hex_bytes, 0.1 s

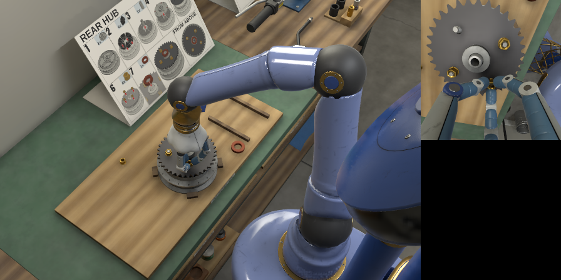R -49 1040 705, 0 100 0, 63 0 -78, 9, tips 0 -12 146, 12 6 146, -11 7 146. Camera 1157, 0 80 60, 100 0 0

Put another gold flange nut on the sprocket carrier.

7FE80180B7FF80080EFFF800800800800800800800800800
